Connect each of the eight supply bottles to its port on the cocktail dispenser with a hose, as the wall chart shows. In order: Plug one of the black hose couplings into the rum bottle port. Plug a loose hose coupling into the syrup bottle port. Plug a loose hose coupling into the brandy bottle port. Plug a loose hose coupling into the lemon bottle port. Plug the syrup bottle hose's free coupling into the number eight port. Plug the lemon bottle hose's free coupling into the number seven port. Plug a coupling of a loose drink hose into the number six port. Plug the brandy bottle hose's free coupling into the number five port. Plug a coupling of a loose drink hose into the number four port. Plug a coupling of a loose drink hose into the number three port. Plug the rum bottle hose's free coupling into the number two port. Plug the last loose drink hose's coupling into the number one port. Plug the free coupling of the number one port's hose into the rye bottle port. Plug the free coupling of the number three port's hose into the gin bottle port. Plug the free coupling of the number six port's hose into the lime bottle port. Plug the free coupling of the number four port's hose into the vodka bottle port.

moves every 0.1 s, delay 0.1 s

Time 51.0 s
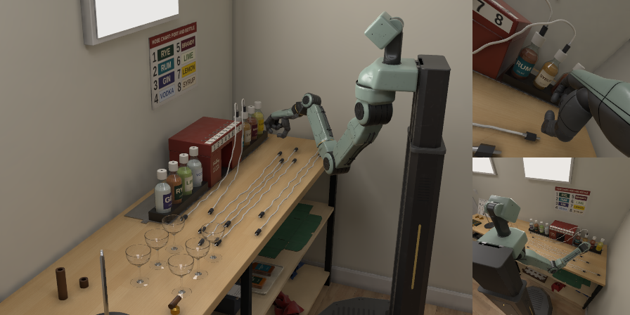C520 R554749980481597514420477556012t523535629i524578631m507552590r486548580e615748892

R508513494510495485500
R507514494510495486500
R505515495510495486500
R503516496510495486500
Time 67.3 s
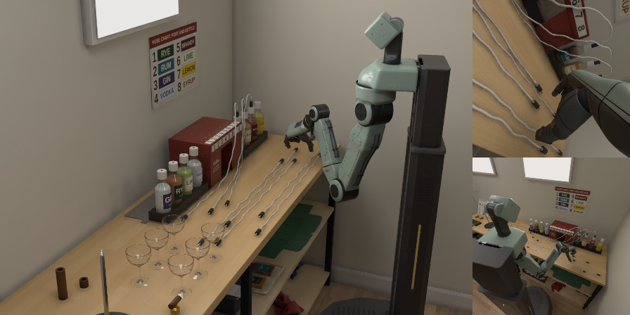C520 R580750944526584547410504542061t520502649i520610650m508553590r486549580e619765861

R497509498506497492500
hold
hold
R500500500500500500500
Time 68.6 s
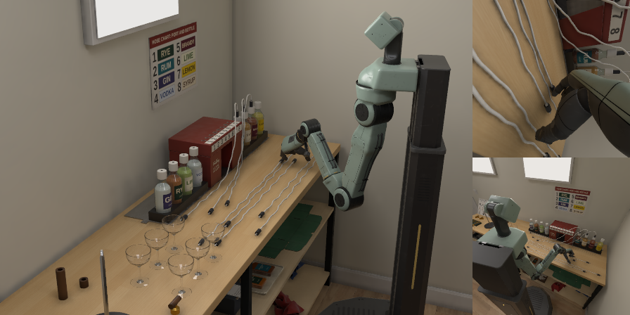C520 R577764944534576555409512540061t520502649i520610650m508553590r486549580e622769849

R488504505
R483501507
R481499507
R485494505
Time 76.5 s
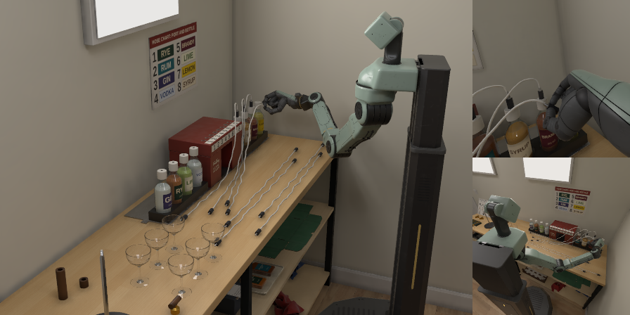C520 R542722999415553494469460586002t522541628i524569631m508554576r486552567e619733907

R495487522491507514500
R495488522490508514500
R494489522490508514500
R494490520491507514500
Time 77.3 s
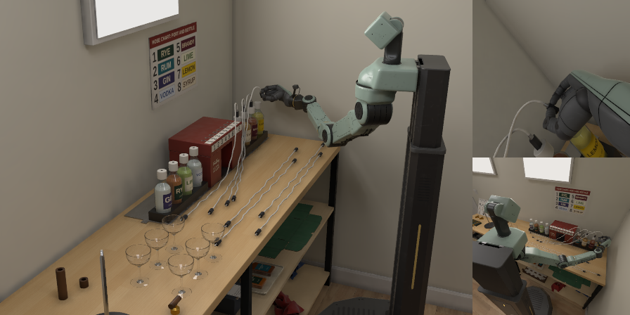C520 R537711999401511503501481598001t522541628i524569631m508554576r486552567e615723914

R491505512490507513500
R492507508491507512500
R494509504493505509500
R496506501t501509496i502490494
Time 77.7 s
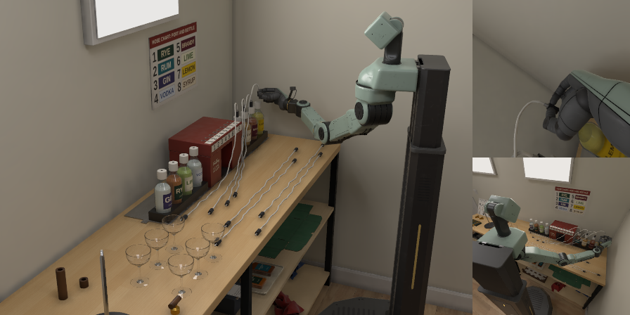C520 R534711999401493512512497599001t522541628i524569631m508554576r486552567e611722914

R499501501499502501500t500505498i501494496
Rt500504498i501495497
R500500499500500500500
hold
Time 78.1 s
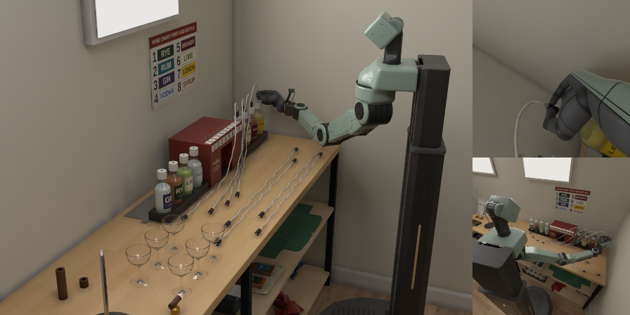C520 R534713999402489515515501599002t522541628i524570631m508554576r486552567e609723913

R500500500
hold
hold
R500502499499500501500
R500505498497500502500
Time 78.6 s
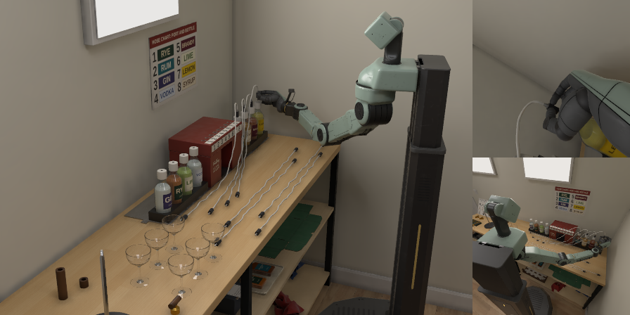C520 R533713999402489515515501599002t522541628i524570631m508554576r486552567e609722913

R499506498
R499504499
R500505499
R500505500
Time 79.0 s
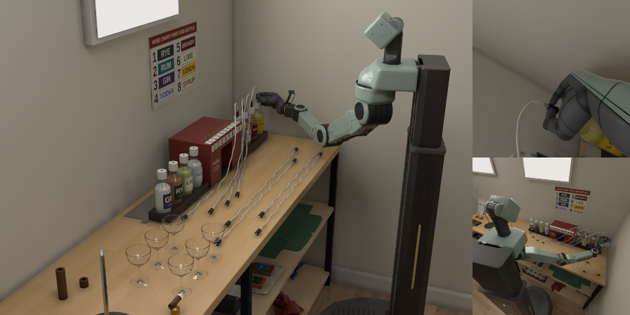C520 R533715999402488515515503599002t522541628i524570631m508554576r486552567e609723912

R500504500
Ri501494497
Rt501506498i501493496
Rt501507497i502492495
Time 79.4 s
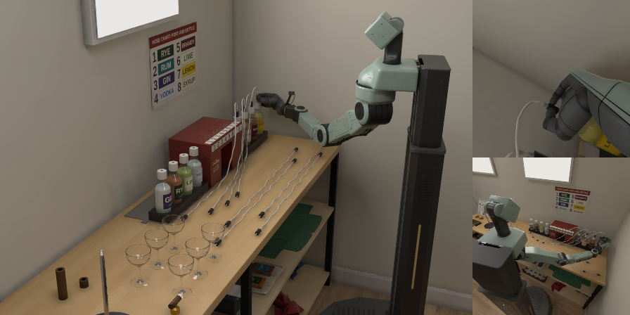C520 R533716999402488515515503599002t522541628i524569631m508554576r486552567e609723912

Rt501511496i502489494m500500501
R500505500t502518491i504483489r500499501
R500508499t503523487i505478485
R500512499i505477484
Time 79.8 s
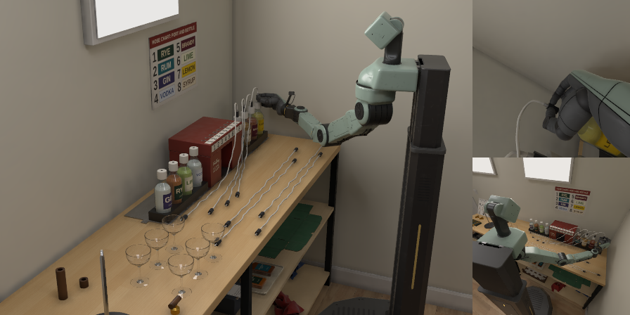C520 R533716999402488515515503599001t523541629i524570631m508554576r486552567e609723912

R500514500t503524486i506476484
R500516500i505476484m500500499r500501499
R500518500
R499518500
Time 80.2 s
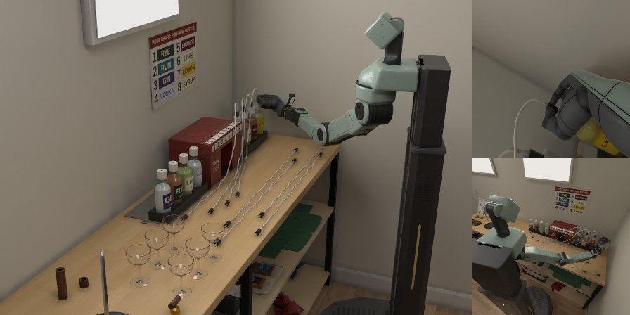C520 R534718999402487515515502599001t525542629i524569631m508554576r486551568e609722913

R499518500
hold
hold
hold
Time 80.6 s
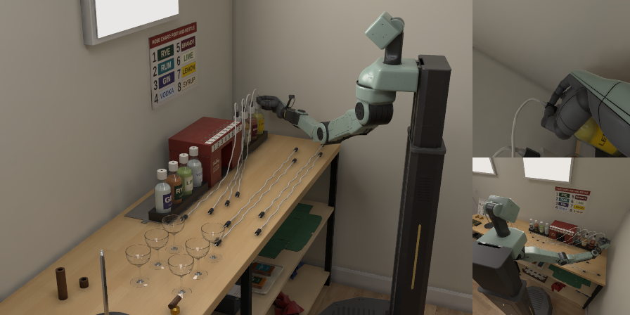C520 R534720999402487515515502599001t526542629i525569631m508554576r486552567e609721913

hold
R499508499
R500504499
R499500500
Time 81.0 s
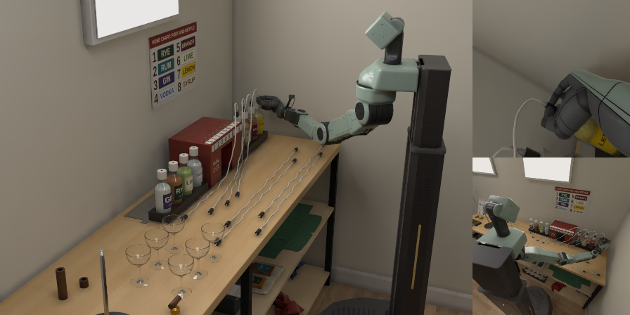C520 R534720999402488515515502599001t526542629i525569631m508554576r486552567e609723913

R499497500t499519489i503482489
Rt500507497i501493497
Rt501500500i501500500
Rt501499500i500501500
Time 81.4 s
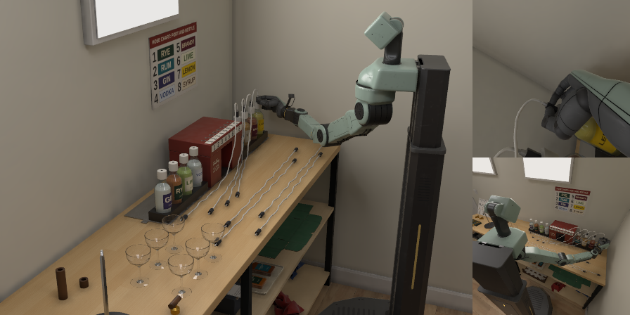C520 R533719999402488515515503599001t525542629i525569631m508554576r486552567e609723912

Rt501499500
Rt501499500i500501500
Rt501497500i500503500
Rt499495499i499506499m500499504r500498503
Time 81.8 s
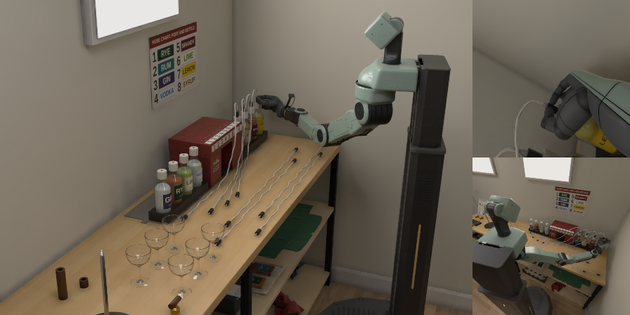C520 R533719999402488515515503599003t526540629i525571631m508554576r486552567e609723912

Rt497495499i499505499m500499507r500497507
Rt496498500i499502500m500500507r500497508
Rt497501500m500500507r500498508
Rm500500507r500500506
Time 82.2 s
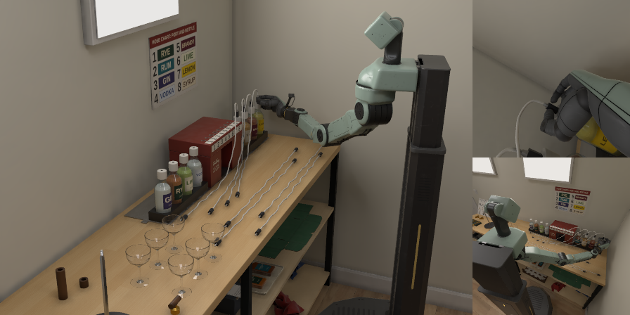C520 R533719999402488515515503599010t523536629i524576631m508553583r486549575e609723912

Rr500500504
Rt500501500
Rm500500503
R502499499
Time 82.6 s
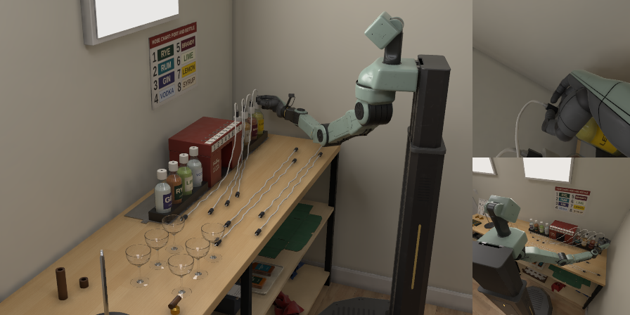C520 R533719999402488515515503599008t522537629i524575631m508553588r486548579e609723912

R513497497501499499500
R525494494502497498500
R528495483504493495500
R522498470506490492500m500500499
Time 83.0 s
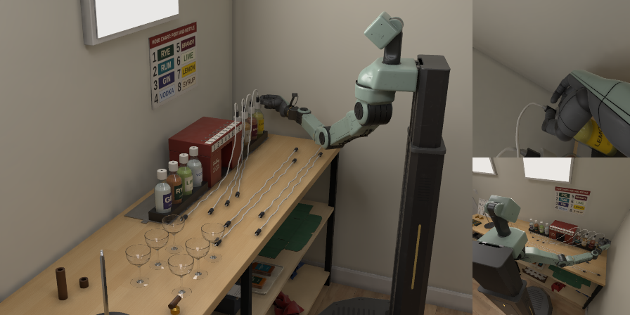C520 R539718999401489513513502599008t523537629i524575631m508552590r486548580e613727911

R515503459507489491500
R509506453507490492500
R504507450506490493500
R501508449506490493500
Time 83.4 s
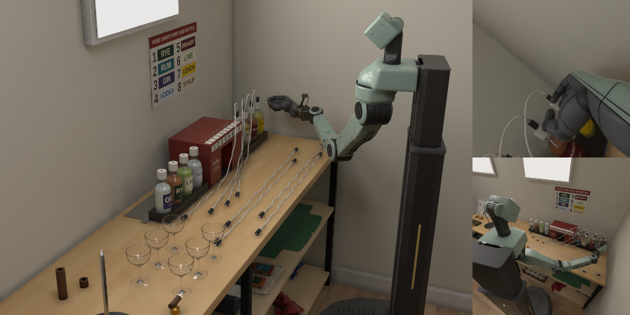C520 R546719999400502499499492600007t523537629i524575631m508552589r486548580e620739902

R497508448505490493500
R494508448505491494500
R491508448505491494500
R489508449505491494500
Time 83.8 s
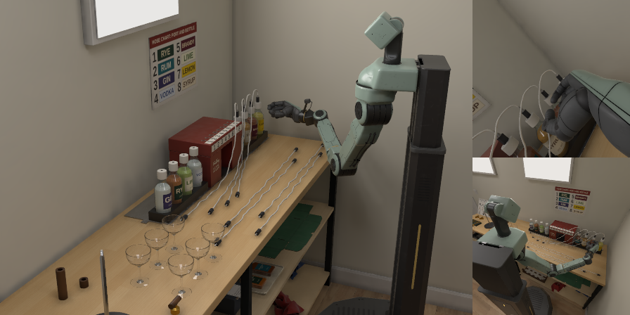C520 R545723992402513488486486598007t523537629i524575631m508552589r486548580e623751890

R487508449505491494500
R485508449505491494500
R484507450504491494500
R483507450504491494500
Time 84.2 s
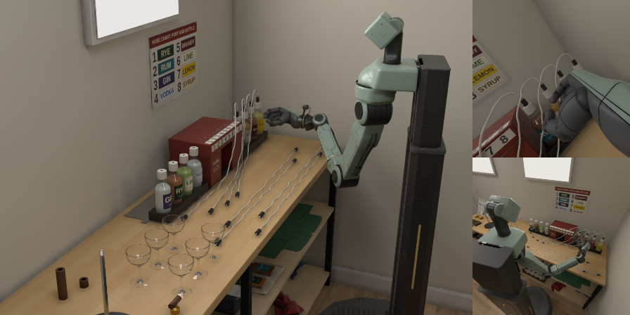C520 R540727970405524479474481595007t523537629i524575631m508552589r486548580e623758878

R482507450505491494500
R480507450505491493500
R480508451504491493500
R480508451504491494500
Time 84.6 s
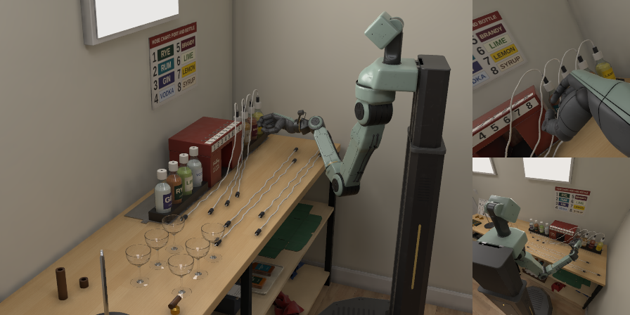C520 R533731948411535470461478589007t523537629i524575631m508552589r486548580e621763868

R479507451505491494500
R479507452505491493500
R480508452504492493500
R480509452504492493500
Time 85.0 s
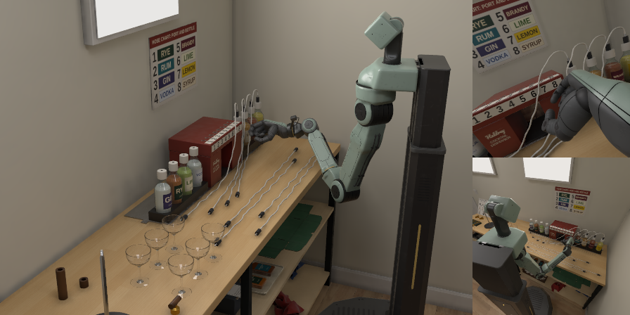C520 R523735924421547462447476581007t523537629i524575631m508552589r486548580e619766858

R480508452504492493500
R481509452504492493500
R481509451505492494500
R481509451505491494500
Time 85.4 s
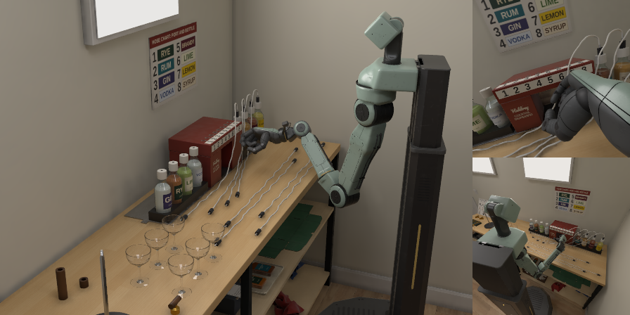C520 R515740902431558457436478573007t523537629i524575631m508552589r486548580e618767851

R481509452504492493500
R481509452504492493500
R481510452504492494500
R482510451504493494500
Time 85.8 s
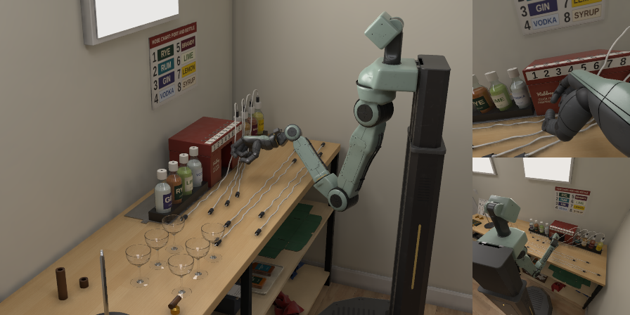C520 R508744883441566454426480565007t523537629i524575631m508552589r486548580e615768847

R482510451504493493500
R481510452504492493500
R480510452504492493500
R480510452504492493500
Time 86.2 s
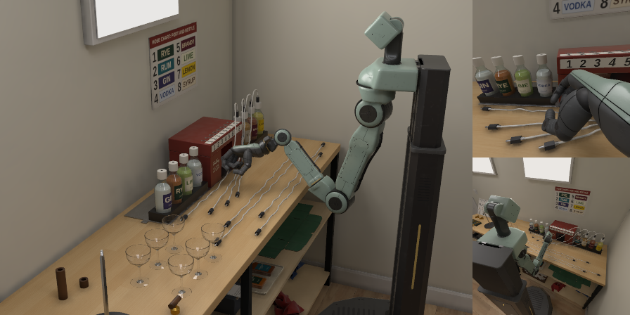C520 R499749859456576452417485553007t523537629i524575631m508552589r486548580e609767842

R480511452505492493500
R478512453505492493500
R478514454505491492500
R478515457506490491500
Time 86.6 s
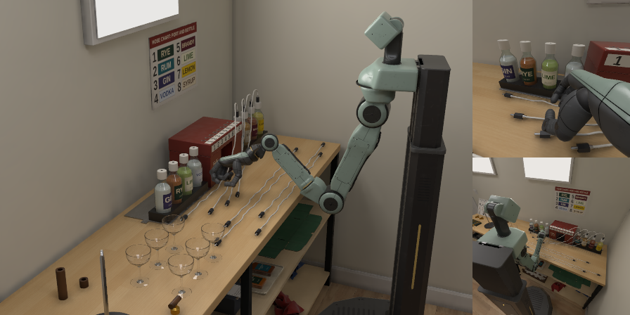C520 R491754841468583453410490543007t523537629i524575631m508552589r486548580e603766839

R483515468506491491500
R490514482505492493500
R496508493503495496500
R499502499
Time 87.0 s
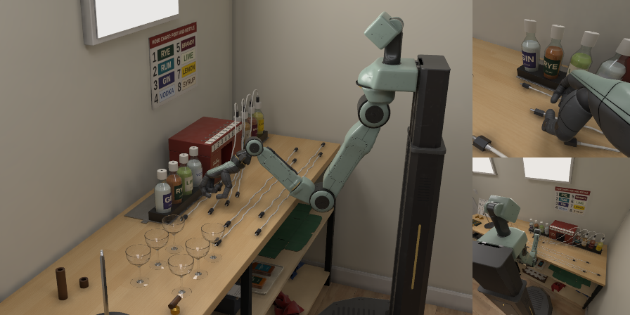C520 R484761827486589458405499530007t523537629i524575631m508552589r486548580e592762836

hold
hold
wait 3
R501501501
hold
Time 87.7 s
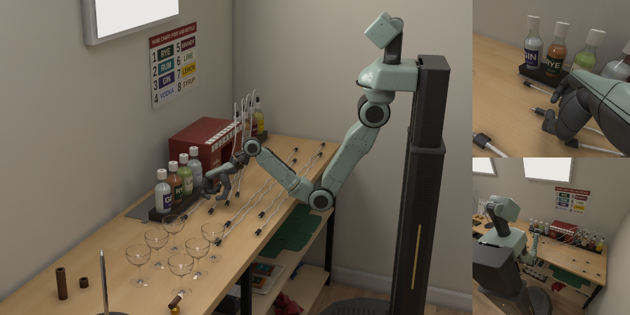C520 R484762826487590458404500529007t523537629i524575631m508552589r486548580e592761836

R500500500
hold
hold
R500511500
R500520499500501500500
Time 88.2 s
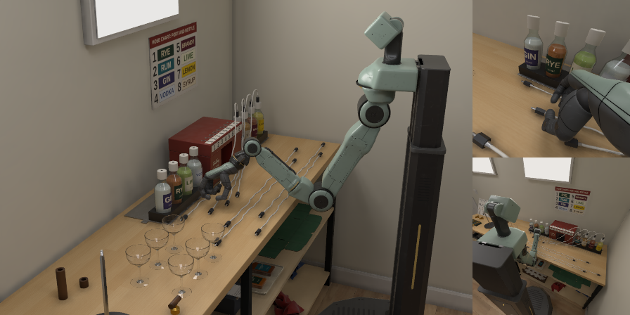C520 R484762826487590458404500529007t523537629i524575631m508552589r486548580e592761836

R500522499
R500517500
R500514500
R500510500500501500500
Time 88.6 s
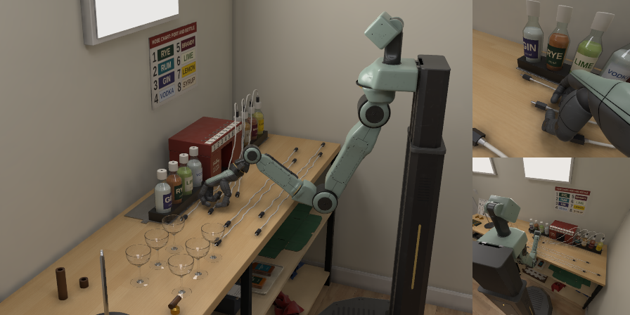C520 R484770826487590458404500530007t523537629i524575631m508552589r486548580e596763835

R500505500
hold
Rt499500500
Ri500498500
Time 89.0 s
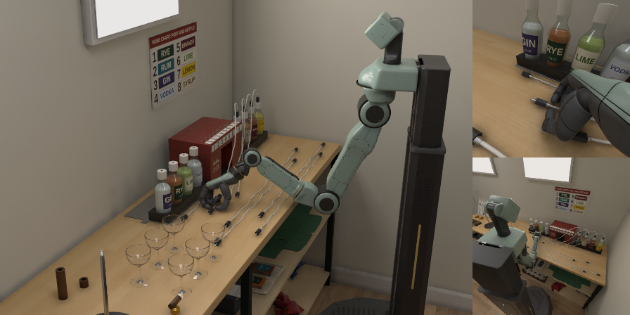C520 R484773826487590458405500530007t523538628i524575631m508552589r486548580e597764835

Rt499504500i500495500
hold
Ri501495500
Rt500503501i501495500
Ri501495500
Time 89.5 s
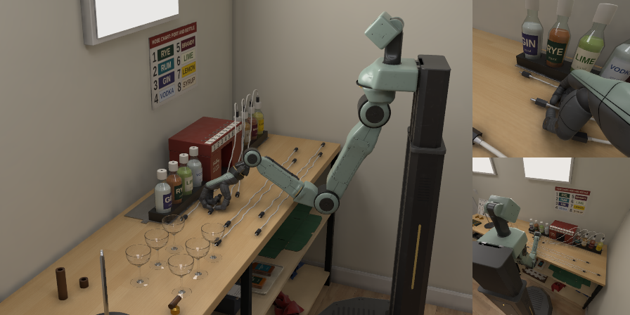C520 R484773826487590458405500531001t522541628i524570631m508552589r486548580e597764835

Rt499503500i500495500
Rt499504500i500495500
Ri500499500
Rt499500500i500499499
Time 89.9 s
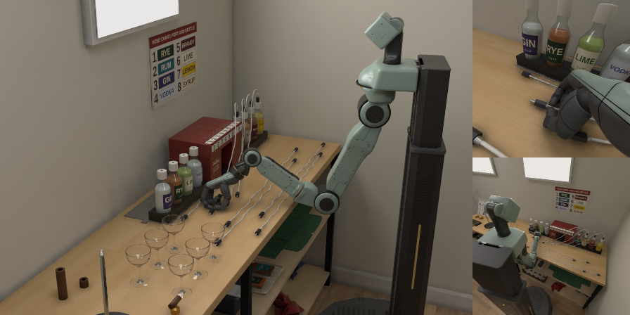C520 R484773826487590458405500531000t523543629i525565631m508552589r486548580e597764835

Rt500503498i501496497m500500499r500500499
Rt500504498i501494497m500500497r500500497
Rm500500496r500500496
Rm500500496
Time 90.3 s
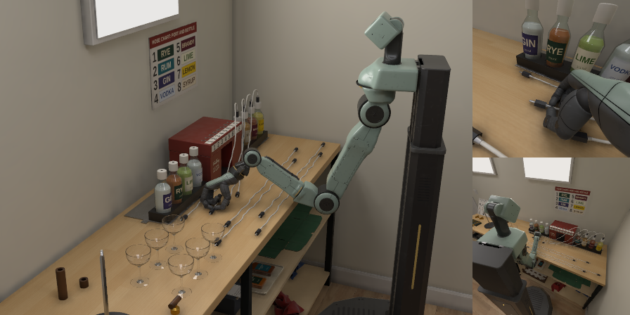C520 R484773826487590458405500531000t523544628i525564631m508552587r486548578e597764835

Rm500500497r500501497
Rm500500497
Rr500501498
R500499500
R500488501505500500500
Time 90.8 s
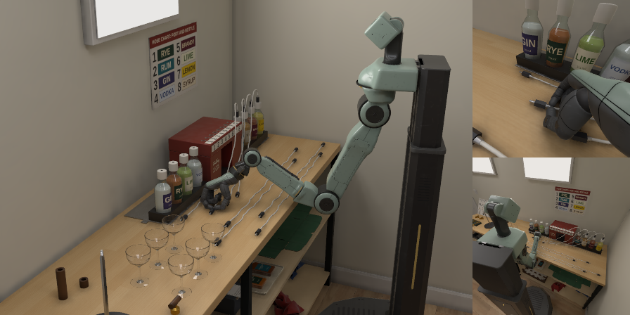C520 R484773826487590458405500531000t523543628i525564631m508553583r486549574e597764835

R501474504511500501500
R503463510515500501500m500500499r500500499
R505458518517500501500
R505457525517499501500
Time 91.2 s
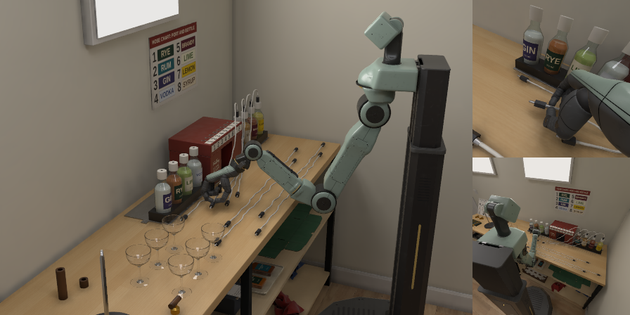C520 R485763829486595471405495530000t523544629i525564631m508553582r486550573e593762834

R506460529517499501500
R507462532517500501500
R508463534517500500500
R509465536517499500500
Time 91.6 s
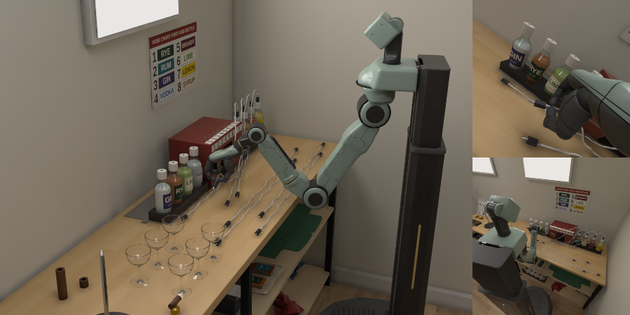C520 R487746842483599496405485527000t523544629i525564631m508553582r486550572e584758835

R509466538516499500500
R509467538516500499500
R508468538516500499500
R508470538515500499500
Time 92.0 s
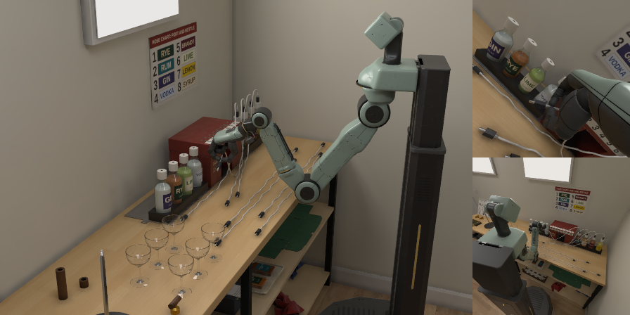C520 R491731859483597520405479522000t523544629i525564631m508553582r486550572e577753839

R509470539515500498500
R509471540515500498500m500500499
R509473541514500498500i501496498r500501499
R508475542514500497500m500501498r500501498
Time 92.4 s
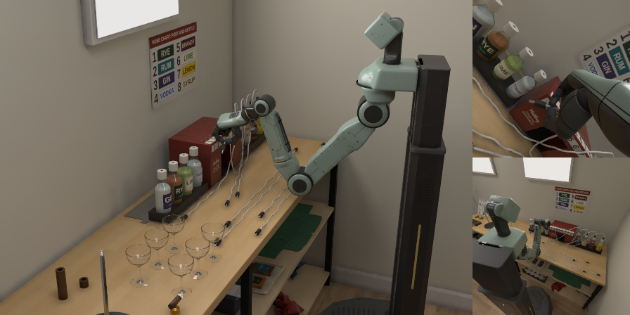C520 R495717878485590541404477516000t523544629i525564631m508553582r486550572e571748845

R507476543514501497500
R507479545513501496500
R506482546513500496500
R505485547513500496500m500499501r500499501
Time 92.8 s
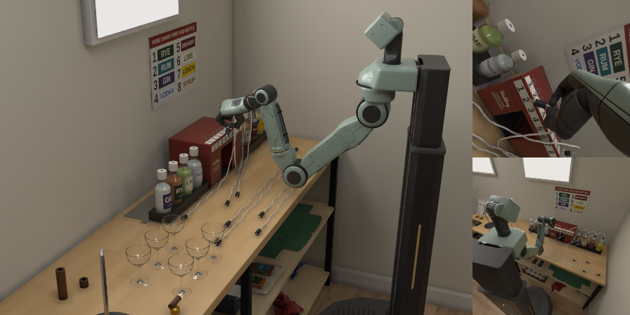C520 R499706897490581558403479512000t523544629i525564631m508554580r486551571e568742853

R504487548512500495500
R503490549512500495500m500499502r500499502
R502494549513500495500
R501499549513500495500
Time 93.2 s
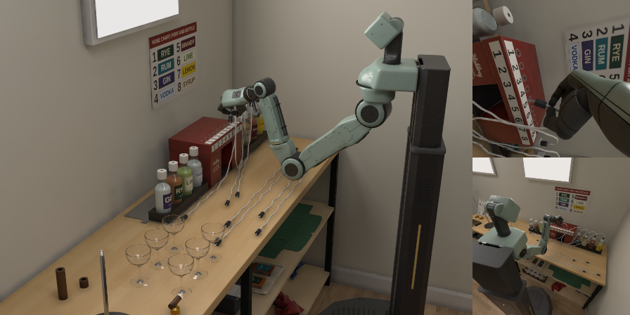C520 R501700919495570572402484509000t523544629i525564631m508553581r486550572e568739863

R499502549512500494500
R497506546512499494500
R495509540512499495500
R494511531511500495500
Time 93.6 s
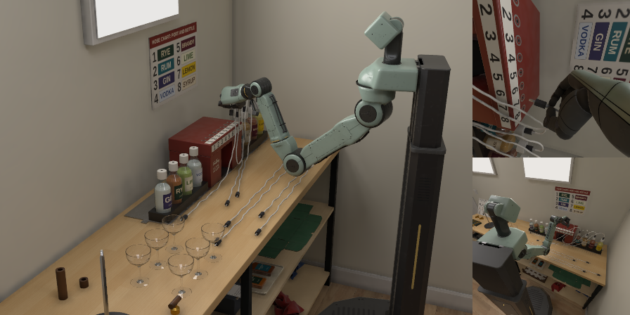C520 R501701944502554584400494506000t523544629i525564631m508552582r486549573e572738871

R494512521510500496500
R494512513509500497500
R494512507508499497500
R496507503
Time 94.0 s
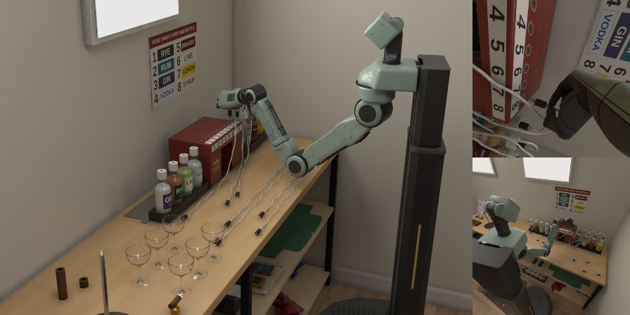C520 R499705953505542591400499506000t523544629i525564631m508552582r486549573e574741870

R499502500502500500500
Rm500500499r500501499
Rm500501498
Rr500501498
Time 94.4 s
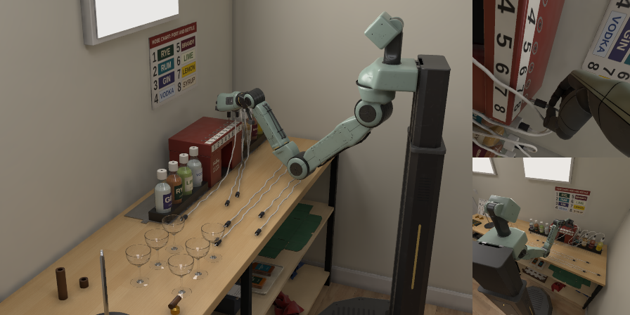C520 R498706954505539592400500506000t523544629i525564631m508552582r486550572e575742869

hold
R500503500501500501500m500500499
R502507499504500503500
R503508499505500504500
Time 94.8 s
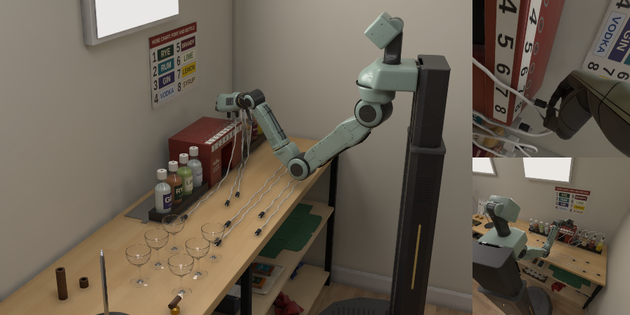C520 R498707954505538592400499506000t523544629i525564631m508553579r486551571e575742869

R501506499
R500505499
R500506500
R500505500
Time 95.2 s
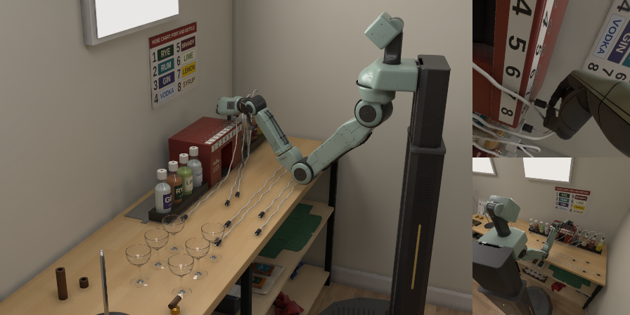C520 R499709953504535594400495506000t523544629i525564631m508553579r486551571e579746866

Rr500500499
hold
hold
Ri501495498m500500501r500500501
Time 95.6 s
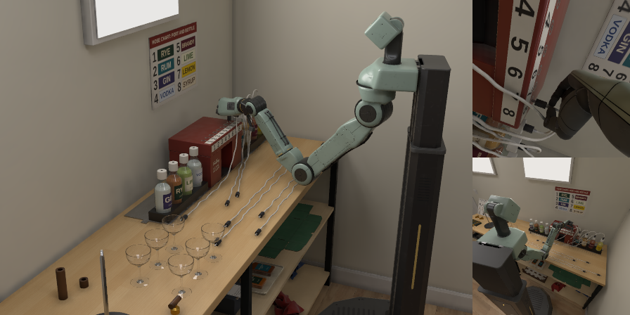C520 R499710953504535594400495506000t522544629i525564631m508553579r486551570e579747866

R500504500r500499502
R500507500m500500502
R500511500r500500502
R499515501t501505498i500494497r500500501
R499516501
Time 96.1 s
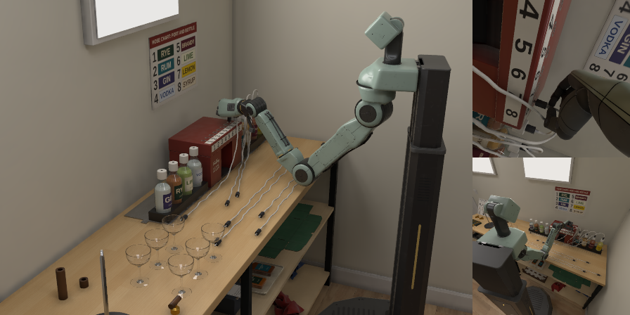C520 R499711953504535594400495506000t521543629i526564631m508553581r486550572e580747865

R500518500500500499500i501494497m500500499r500500498
R500519501t503506497m500500498
R499517501
hold
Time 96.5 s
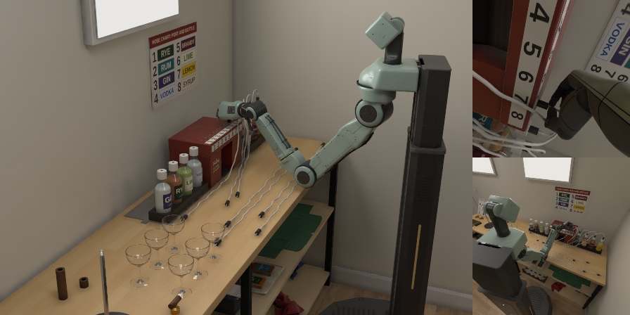C520 R499714953503533594400494506000t520544628i525564631m508553580r486550571e581749864

hold
R499511502t502506497i502491495m500500499r500501499
R499506502
R499502502t502507497m500501498r500501498
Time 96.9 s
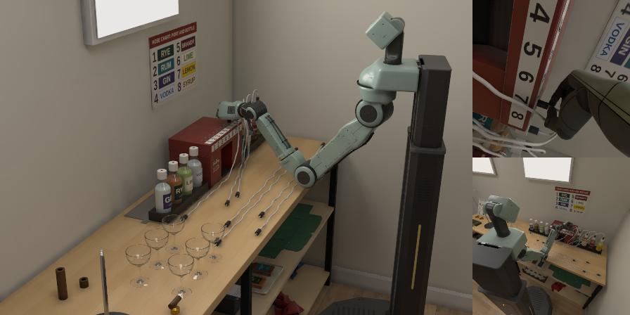C520 R499714953503534594400494506000t521544628i525565632m508553579r486550570e581749864

R499499501
R499498501t502504498i501496497m500500501r500499501
Rt501498499i499504498m500498508r500499506
Rt500494500i498510499m500499510r500500508
